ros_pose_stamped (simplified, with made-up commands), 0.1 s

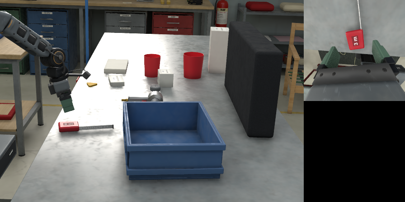R 368 251 103, 25 6 -97, 24 -97 0, 88. Camera 685 -1419 705, 0 94 -33, 100 1 3
pose: {position: {x: 0.3679, y: 0.2505, z: 0.1030}, orientation: {x: -0.984, y: -0.121, z: -0.128, w: 0.014}}
gripper: {position: 0.0885}

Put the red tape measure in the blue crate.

pose: {position: {x: 0.3685, y: 0.2513, z: 0.0851}, orientation: {x: -0.984, y: -0.121, z: -0.128, w: 0.014}}
